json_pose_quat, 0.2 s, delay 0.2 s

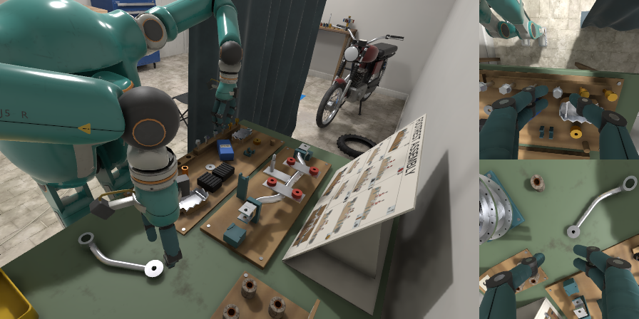R 521 -173 968, 0 1 -100, -90 44 1, 43, tips 0 -31 146, 12 29 146, -12 29 147. L 271 350 912, 0 -6 -100, 1 100 -6, 31, tips 0 24 146, 12 -25 147, -12 -24 146. Base. Camera 748 -351 1346, -40 71 -57, 83 54 9
{"right": {"position": [0.521, -0.173, 0.968], "rotation": [0.001, -0.529, 0.848, 0.004], "gripper": 0.043, "thumb": [0.000, -0.031, 0.146], "index": [0.012, 0.029, 0.146], "middle": [-0.012, 0.029, 0.147]}, "left": {"position": [0.271, 0.350, 0.912], "rotation": [0.001, 0.003, 1.000, -0.028], "gripper": 0.031, "thumb": [0.000, 0.024, 0.146], "index": [0.012, -0.025, 0.147], "middle": [-0.012, -0.024, 0.146]}, "base": [0.000, 0.000, 0.000]}

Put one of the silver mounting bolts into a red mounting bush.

{"left": {"position": [0.271, 0.350, 0.898], "rotation": [0.003, 0.004, 1.000, -0.031], "gripper": 0.015, "thumb": [0.000, 0.014, 0.146], "index": [0.012, -0.017, 0.147], "middle": [-0.012, -0.016, 0.146]}}
